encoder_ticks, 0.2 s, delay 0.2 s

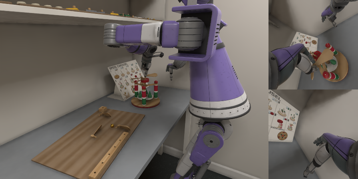R joints -40 98 1 132 -2 -86 133, 329 -458 171, 27 -32 -91, 58 -70 42, 96, tips 15 -12 123, 21 106 124, 4 106 125, -13 107 122. L joints 104 9 -104 111 49 -60 53, 382 -143 239, 18 10 -98, -51 86 0, 2, tips 16 -34 124, 16 -56 126, 7 -45 63, -10 -43 56. Torso joints 521. Base. Camera -139 780 501, 53 -78 -33, -84 -55 -4
1597,3165,2060,3547,2025,1074,3556,96,15,-12,123,21,106,124,4,106,125,-13,107,122,3231,2153,868,3308,2610,1369,2651,2,16,-34,124,16,-56,126,7,-45,63,-10,-43,56,521,0,0,2048

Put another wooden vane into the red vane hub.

1598,3165,2060,3549,2025,1074,3556,96,15,-12,123,21,106,124,4,106,125,-13,107,122,3216,2058,868,3149,2683,1483,2489,0,17,-45,121,18,-45,122,7,-45,63,-10,-43,55,521,0,0,2048
